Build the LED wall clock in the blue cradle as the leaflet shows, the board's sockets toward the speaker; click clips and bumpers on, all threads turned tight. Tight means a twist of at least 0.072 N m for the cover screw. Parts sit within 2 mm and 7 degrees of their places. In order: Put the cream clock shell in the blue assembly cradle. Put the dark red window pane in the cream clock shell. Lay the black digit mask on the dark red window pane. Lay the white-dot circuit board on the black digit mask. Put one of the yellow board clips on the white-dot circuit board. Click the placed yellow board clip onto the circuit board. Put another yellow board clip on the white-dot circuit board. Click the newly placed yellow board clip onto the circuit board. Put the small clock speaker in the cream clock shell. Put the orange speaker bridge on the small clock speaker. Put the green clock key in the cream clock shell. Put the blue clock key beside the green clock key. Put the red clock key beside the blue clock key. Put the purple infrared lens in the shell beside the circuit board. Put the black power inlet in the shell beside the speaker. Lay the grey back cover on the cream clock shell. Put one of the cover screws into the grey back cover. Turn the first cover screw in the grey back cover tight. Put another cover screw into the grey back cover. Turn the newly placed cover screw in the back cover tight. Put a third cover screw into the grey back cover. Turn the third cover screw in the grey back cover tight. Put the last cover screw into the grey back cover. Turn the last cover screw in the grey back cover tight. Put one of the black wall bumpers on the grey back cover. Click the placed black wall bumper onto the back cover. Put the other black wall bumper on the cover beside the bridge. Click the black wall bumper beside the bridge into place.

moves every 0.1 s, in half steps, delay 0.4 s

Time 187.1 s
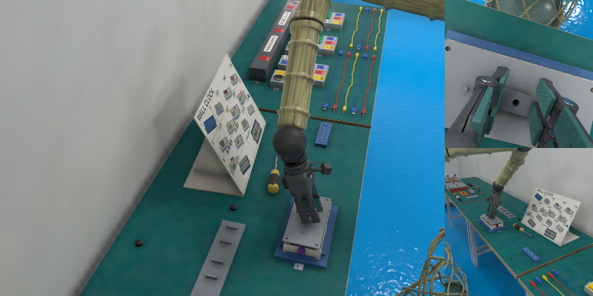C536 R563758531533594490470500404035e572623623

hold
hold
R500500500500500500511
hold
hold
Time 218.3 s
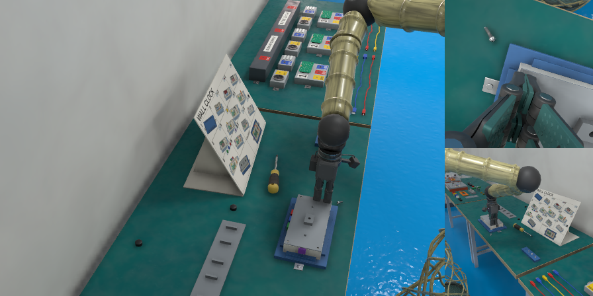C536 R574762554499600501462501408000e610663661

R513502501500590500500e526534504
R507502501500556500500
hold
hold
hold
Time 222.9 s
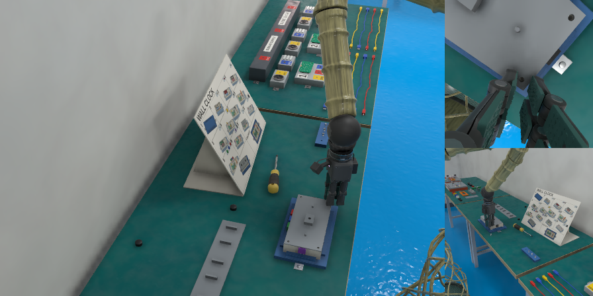C536 R582762553502600500484500599016e580615633

R488502505503410500484e470454404
R494504500500446500500e482476439
R499504499500482500500
hold
hold
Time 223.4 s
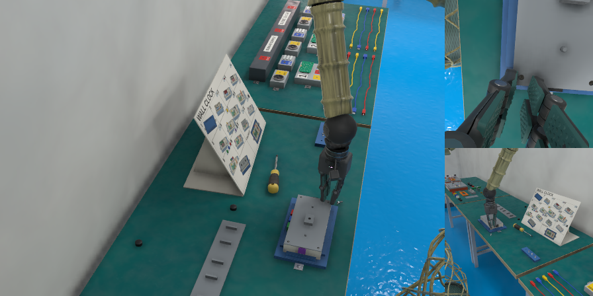C536 R580762556501600502412500548016e571597610

hold
R501500499501506499500
R505500497500540500500
R510500495500576500500e523544588
R514500494500598500500e531560603
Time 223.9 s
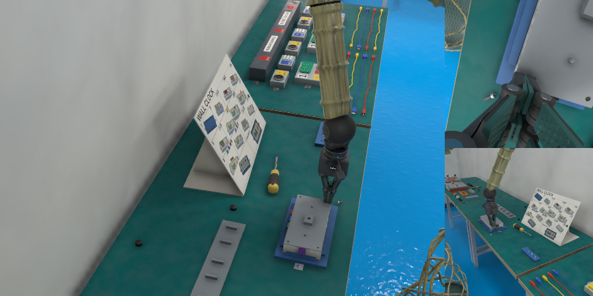C536 R579762556501600502403500526000e569594603

R514500491500606500500e536566601
R509500487500608500500e536570591
R505500483500610500500e536570580
R503502484499610501500e535570569
R501502487499610501500e536572562
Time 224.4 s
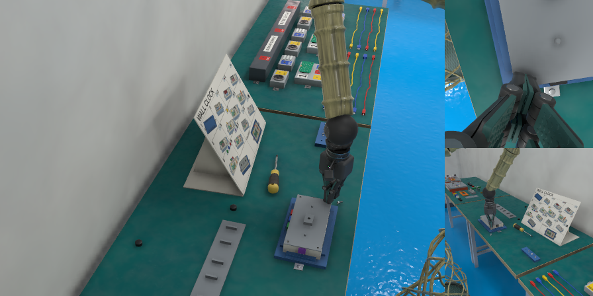C536 R581762555502600502434500575000e573602617

R496500486500610500500e533566553
R493500483500610500500e532568548
R491500486500610500500e532564542
R488502489499610501500e529558534
R485502492500610503500e530560532
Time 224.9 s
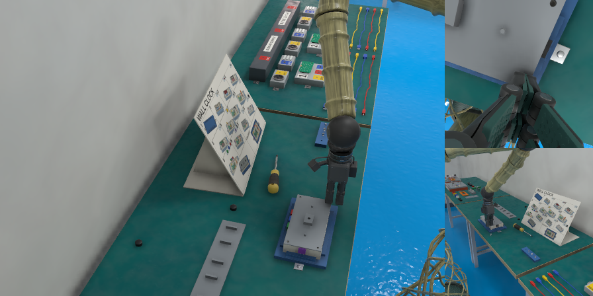C536 R582762551503600500531500595000e582621638

R484500494500608500500e530556529
R483500498500608500500e530552527
R485502502500610500500e531552525
R486502504499610501500e533550524
R488500508500610503500e534550522
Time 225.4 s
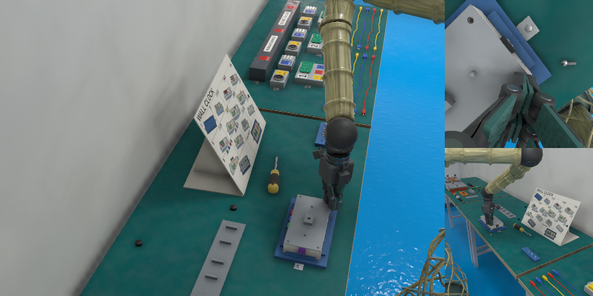C536 R579762548501600498595500531000e591638648

R489500512501610501500e534546522
R491502513500610500500e535546521
R494500513499610501500e537544519
R497500516499610501500e536542516
R501502517500610500500e537538519
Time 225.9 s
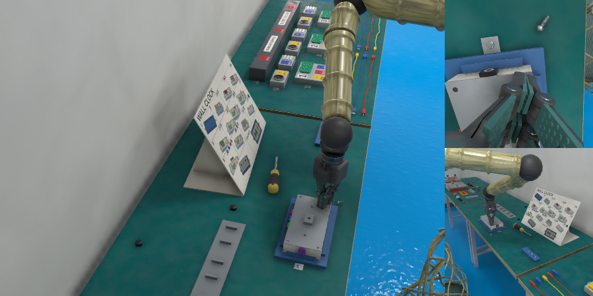C536 R575762549499600499568500427000e599651655

R505500515500610500500e535538515
R508500512501610501500e535538515
R511500512501610501500e535538512
R513502509500610500500e536540511
R515502508500608500500e535538509
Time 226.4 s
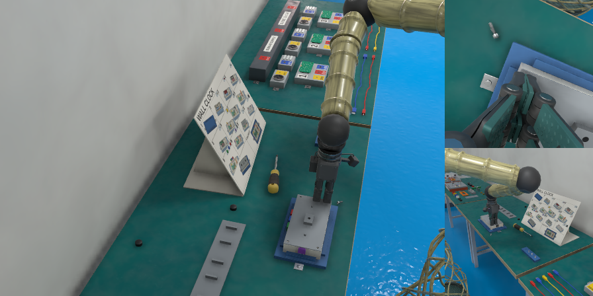C536 R574762553499600501471500404000e609663660

R514502505501602501500e530536505
R513502501501590501500e524532503
R507502501500556500500e517520502
hold
hold
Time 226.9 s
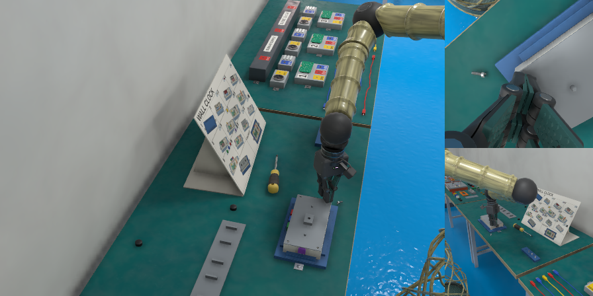C536 R577762556500600502403501475000e618673663

hold
R499500499501500501510
hold
hold
hold
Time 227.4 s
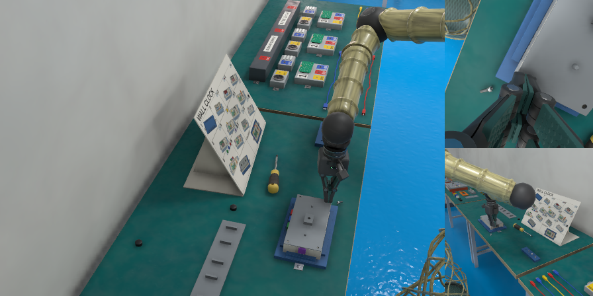C536 R578762556501600502400501509000e622677664

hold
hold
hold
R499504499500492500500
R494502498500460500500
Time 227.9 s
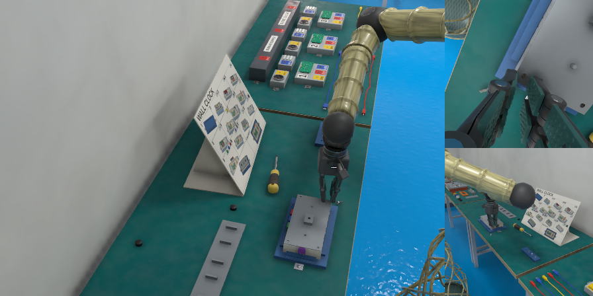C536 R578762556500600502400500509016e622677664

R489500498501424499500e476474497
R486500495501402499500e468468493
R485500492500392500500e467462492
R487500488500388500500e465462491
R489500485500390500500e462462485
R492500485501390499500e462462485
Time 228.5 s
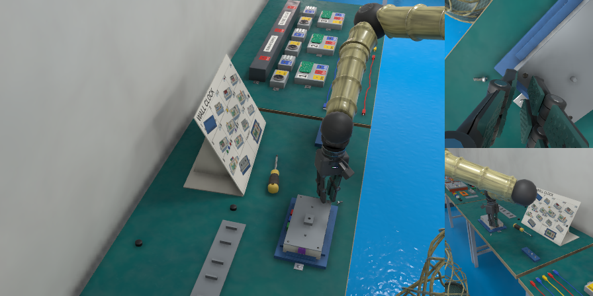C536 R577761556500600502402500481016e620674664

R495500485501390499500e464464484
R499500483500390500500e464460484
R503500481500390500500e464458484
R507500483500390500500e463460478
R508500485500390500500e468458482
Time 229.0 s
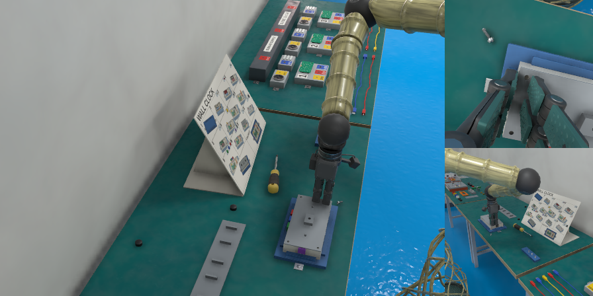C536 R574761553499600501476501403016e610664661

R509500487500390500500e468458479
R512500489500390500500e468454479
R515500492501390499500e468452479
R517500496501390499500e470452479
R515500498500390500500e470448476
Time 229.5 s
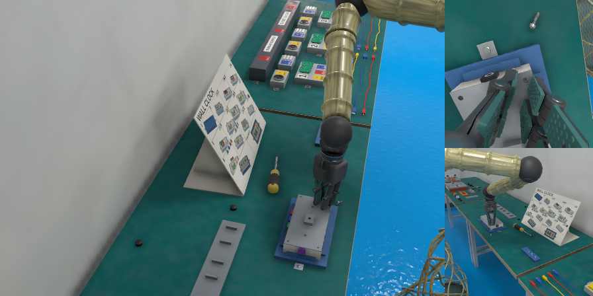C536 R575762549499600499572500430016e601653656

R514500502500392500500
R514500505500390500500
R513500506501390499500e473444473
R512500511501390499500e476448470
R509498514501390499500e472442462
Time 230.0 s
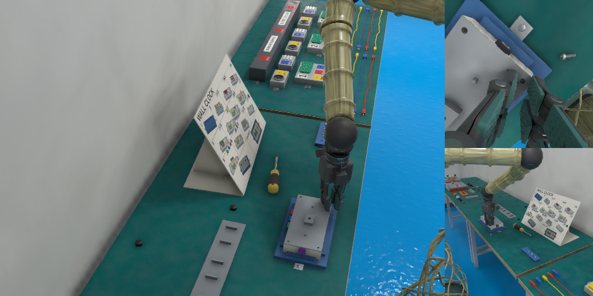C536 R579762548500600498597500526016e592640650

R505498515501390499500e470438455
R501500514500392500500e470436449
R498500514500392500500e467430438
R495498514501390499500e466432430
R492498512501390499500e466434421
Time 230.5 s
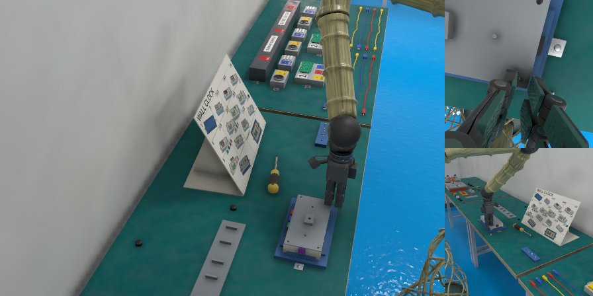C536 R582762551502600500526500596016e584624641

R489500512500392500500e465434413
R488502508500396500500e465438404
R488502505501410499484e469452405
R493502502501446499500e482476442
hold
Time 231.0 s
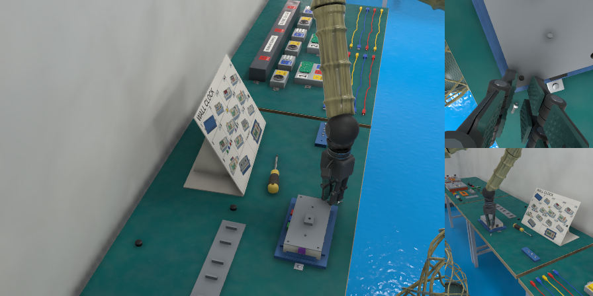C536 R581762555502600501431500572016e575606624

R501502501500498500500
R501500501500506500500
R505500497500540500500
R509500492500576500500
R512500492500598500500e532560596
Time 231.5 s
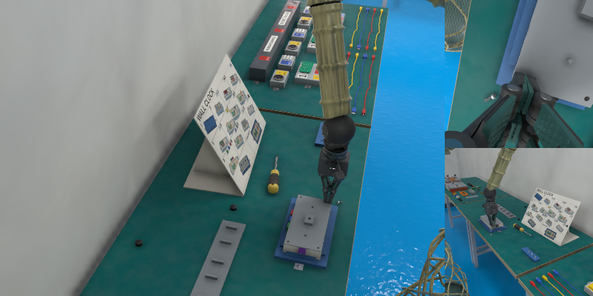C536 R579762556501600502404501527000e570596606

R514500491500606500500e537570597
R511500488500608500500e538572587
R506500484500610500500e535568574
R502500483500610500500e535568566
R499500483500610500500e533568556
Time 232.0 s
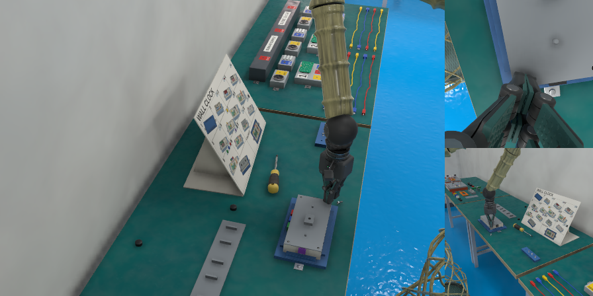C536 R581762555502600502427500569000e574604620

R496502486500610503500e533568551
R494502486500610503500e531564544
R491500486500610500500e531562538
R487500488500610500500
R485500492499610501500e530556529
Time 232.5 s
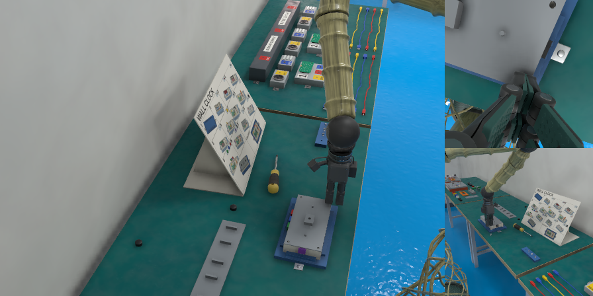C536 R582762550503600500532499595000e583622639

R484502494499610501500e533562529
R486502498500608500500e533560526
R485502502500608500500e533552526
R483502507499610501500e534546525
R488502508499610501500e534546522
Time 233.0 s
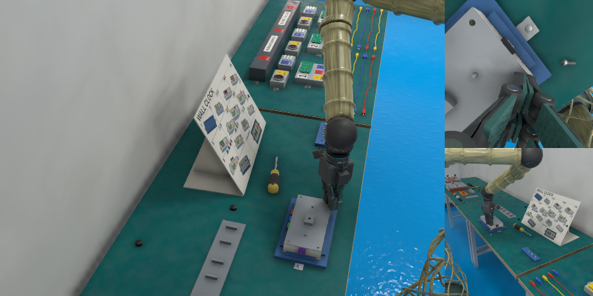C536 R579762548501600498598499520000e591638649

R491500510500610500500e532546518
R492500512500610500500e532542518
R494500516501610501500e535542518
R497500516501610501500e535540518
R502502515499610501500e536538516
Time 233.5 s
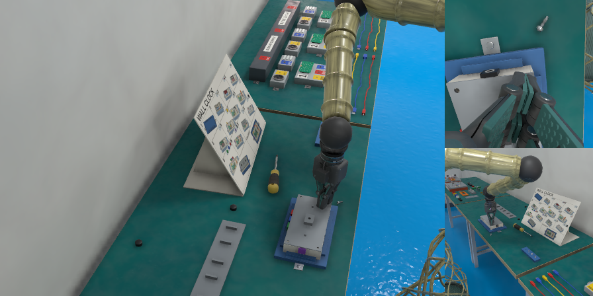C536 R575762549499600499567500426000e600653656

R505502515499610501500e538540515
R506502514501610501500e536542513
R511502512501610501500e535542509
R513502509500610500500e535538509
R515502508500608500500e533536508
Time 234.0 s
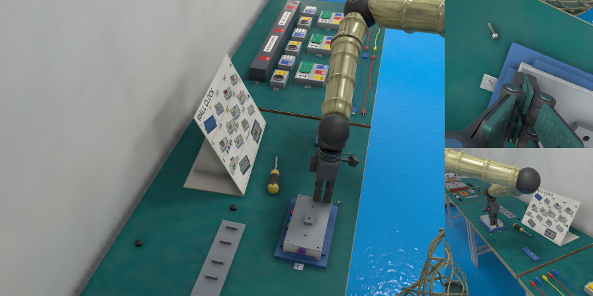C536 R574762553499600500470500404000e609664661

R514502505500602500500e531538504
R513502501501590501500e526536501
R507502501501556501500
R503502500
hold
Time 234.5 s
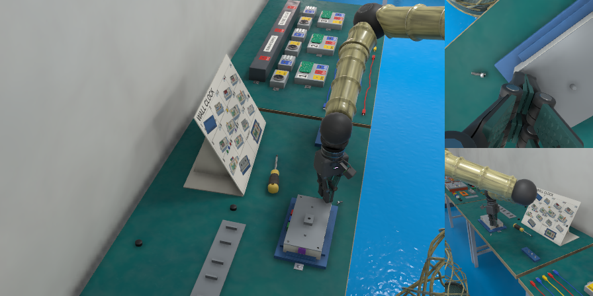C536 R577762556500600502403501476000e619674664

hold
R499502499500500500510
hold
hold
R501504499
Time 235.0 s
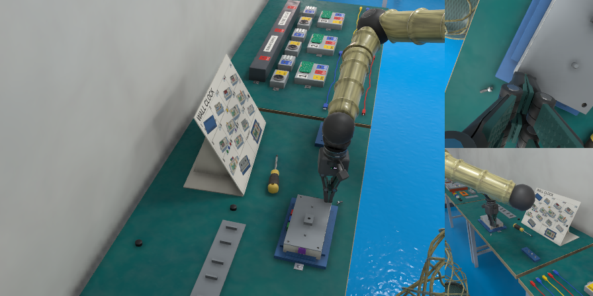C536 R578762556500600502400500510000e623679664

hold
hold
hold
hold
hold
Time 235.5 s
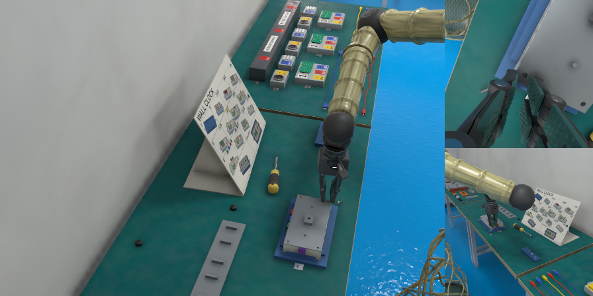C536 R578762556500600502401500511016e623679664

hold
R499504499501492499500
R494502498501458499500
R490500496501422499500e476474497
R486500495501400499500e470468495
R484500491500392500500e467464492
R487500488500390500500e464462489
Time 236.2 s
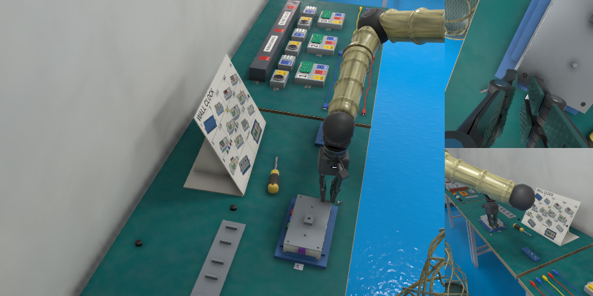C536 R578761556500600502400500509016e623678664

R489500485500390500500e462460488
R492500485501390499500e462460488
R495500485501390499500e462460485
R499500483500390500500e465464482
R502500483500390500500e466462484
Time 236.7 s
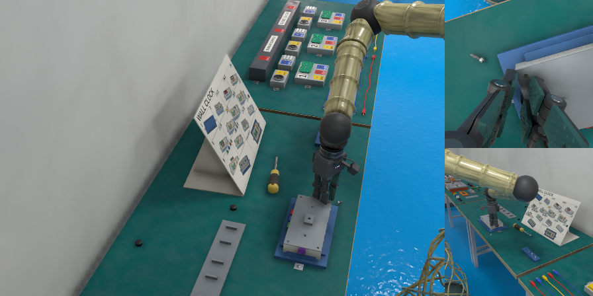C536 R575761555499600502423500436016e615670663

R505500483500390500500e465460482
R508500485501390499500e465458482
R512500487501390499500e466458481
R512500489500390500500e468454479
R515500492500390500500e469454478
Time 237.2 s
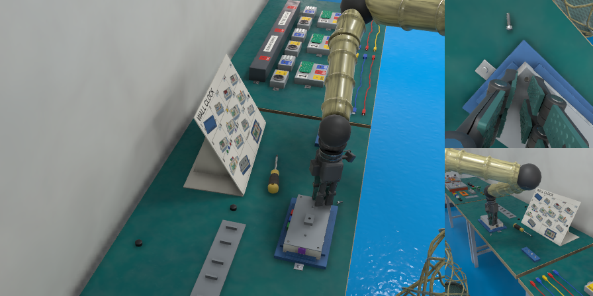C536 R574762551498600500527500404016e605659659

R515500495500390500500e470450479
R514500499500390500500e472450478
R514500502501392499500e472448478
R514500505501392499500e472448475
R513500509500390500500e473444470
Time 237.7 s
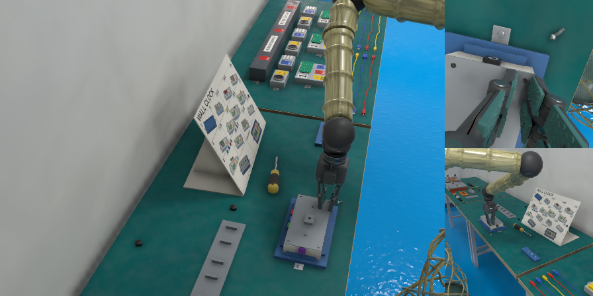C536 R577762548499600498597500474016e596647653

R512500511501390499500e471440469
R508500512501390499500e469438462
R505498512501390499500e469436456
R504500514501390499500e469434454
R499500516501390499500e467432444
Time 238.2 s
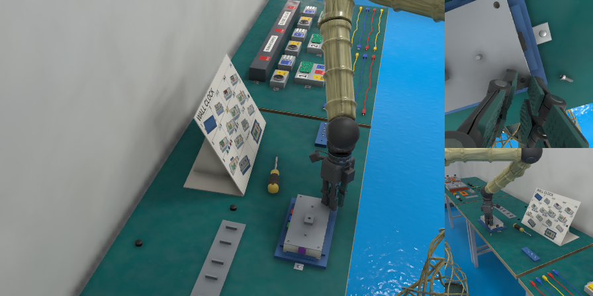C536 R581762549501600499572500570016e588632646

R495500514500390500500e467432435
R492500512500390500500e466432430
R489500512501392499500e464434417
R488500508501398499500e465438410
R489502506501410499484e470450414
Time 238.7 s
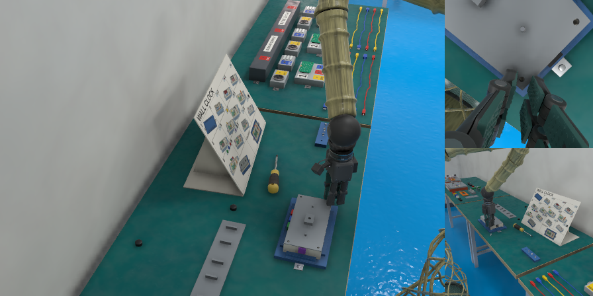C536 R582762553502600501476499597016e580615634

R495502503501444499500
hold
hold
R500500500500508500500
R504500496500540500500
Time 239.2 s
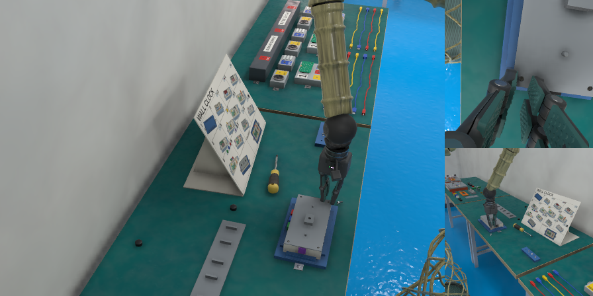C536 R579762556501600502406500535014e572598613

R511500494500576500500e526546576
R512500492500598500500e535564596
R512500492500606500500e538572590
R509500487500608500500e537572581
R506502481500610500500e534570567
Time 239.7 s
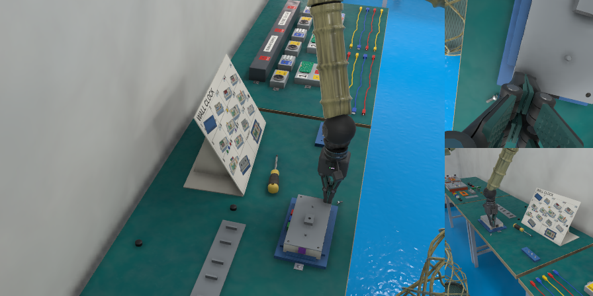C536 R579762556501600502406500533000e571599613

R503502484501610501500e532568558
R501500484500610503500e533566553
R496500486499610501500e535566550
R494502486499610501500e532564542
R491502486500610500500e528560535
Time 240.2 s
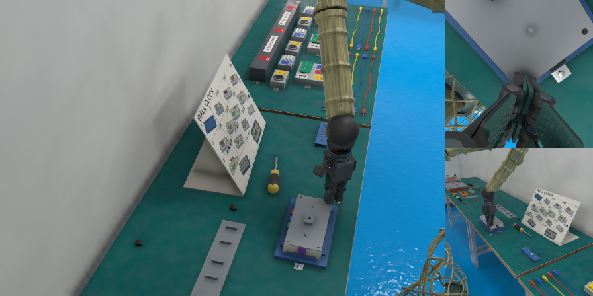C536 R582762553503600501482500598000e581617635

R487500488500610500500e529558531
R485500492500610500500e530556529
R486502495499608501500e528554522
R484502499499610501500e531554522
R483500501500610500500e531552522
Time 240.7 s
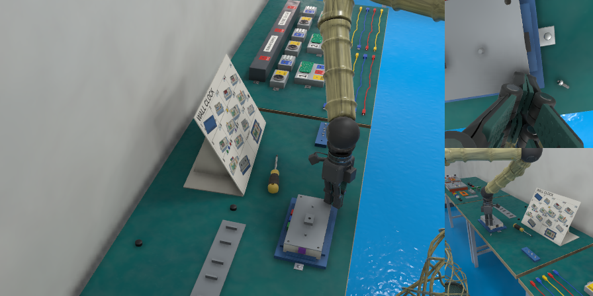C536 R581762549502600499575499566000e589634647

R485500505500610500500e532550521
R488500508501610501500e532548521
R489500512500610503500e534544519
R491502513499610501500e534542516
R495500514500610500500e535540518
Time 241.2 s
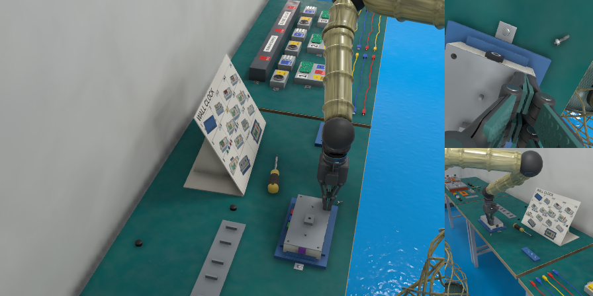C536 R577762548500600498598499478000e597649654

R498502514500610500500e535542515
R499502516501608501500e535540515
R502500515501608501500e535538515
R506502514500610503500e536538513
R511502512500610503500e538540512
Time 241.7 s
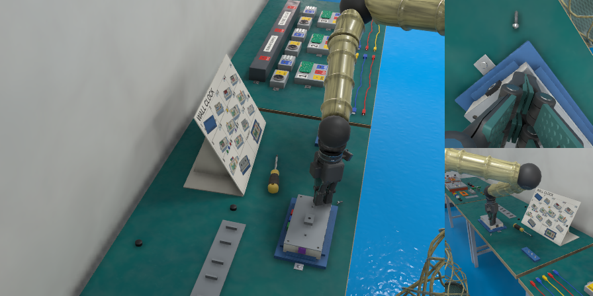C536 R574762551499600500521500402000e606661659

R513502509500610500500e535538509
R515502508500610500500e534538507
R514502502500604500500e532536507
R513502501501590501500e524532503
R507502501501554501500e516522501
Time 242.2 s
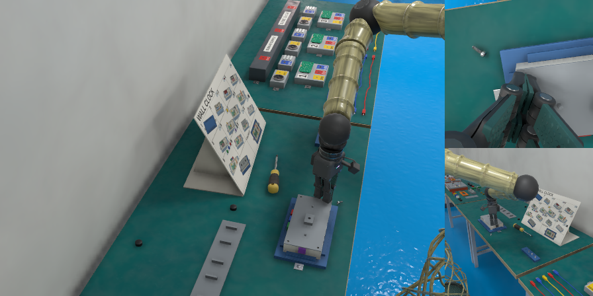C536 R575762555499600502434500425000e616671663

hold
R500502500500502500500
hold
R500502500500500500510
hold
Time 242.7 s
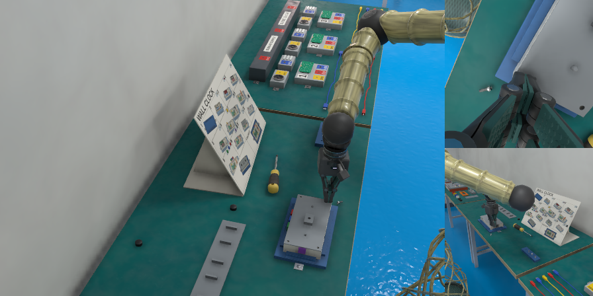C536 R578762556500600502400500509000e624680664

hold
R501504499
hold
hold
hold
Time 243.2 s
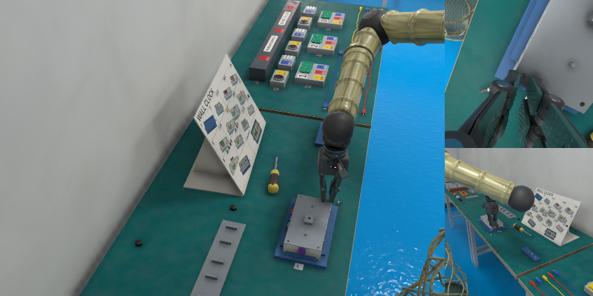C536 R578762556500600502401500511016e624680664

hold
hold
hold
hold
R500504497501492499500
R494502498501458499500
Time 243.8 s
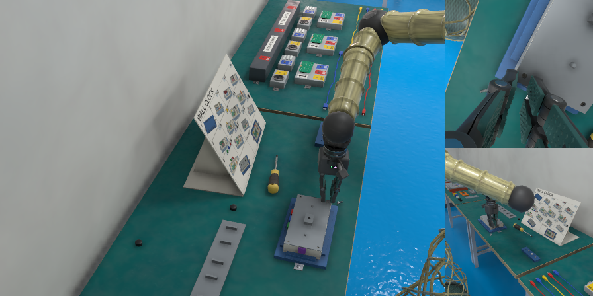C536 R578762556500600502401500511016e624680664

R490500496501422499500e474474496
R485500492500400500500e468468493
R484500491500392500500e466462493
R485500490500392500500e464462489
R489500488500392500500e465464488
R494500486500392500500e464462487
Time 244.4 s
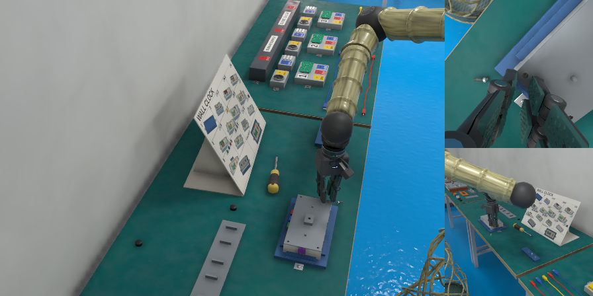C536 R577761556500600502404501472016e621677664

R495500485501392499500e462462485
R498500482500392500500e462462482
R500500482500390500500e464462484
R506500484500388500500e465460482
R509500484500386500500e465456482
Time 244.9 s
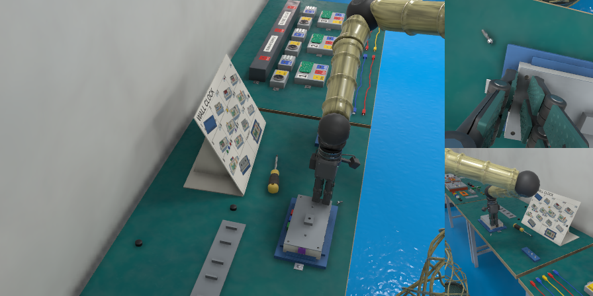C536 R574762554498600501464500407016e612666662

R512500487500386500500e466456481
R513500488500388500500e466456478
R515500492500388500500e469452481
R515500495500386500500e469450478
R514500499500388500500e472452478
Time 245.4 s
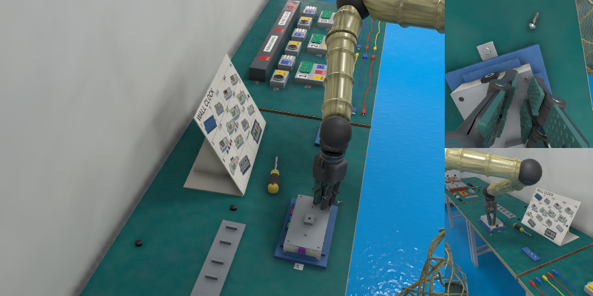C536 R575762549499600499571500429016e602655657

R516500501501388499500e470450476
R516500506501388499500e472446475
R512500508500390500500
R510500509499392499500e474442472
R509498511501394499500e474444469
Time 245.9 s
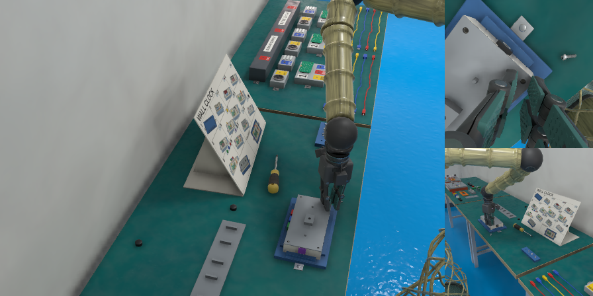C536 R579762548500600498596500527016e594642651

R506498514501392499500e471438461
R499500516501390499500e468434452
R498500514500388500500e469434448
R495500514500386500500e467432438
R492500515501390499500e465434428
